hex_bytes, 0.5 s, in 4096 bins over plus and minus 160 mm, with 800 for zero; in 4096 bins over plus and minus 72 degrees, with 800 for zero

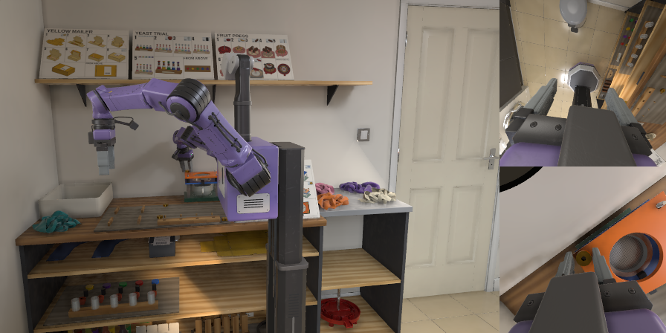R -369 404 2178, 9 94 33, 96 0 -26, 37. L -448 209 1159, 0 100 0, -18 0 98, 94. Base. Camera 1417, 0 17 98, 100 0 0

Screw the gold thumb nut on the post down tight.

7FD7FB8008CB7FD5D89B6800800800800800800000800800800
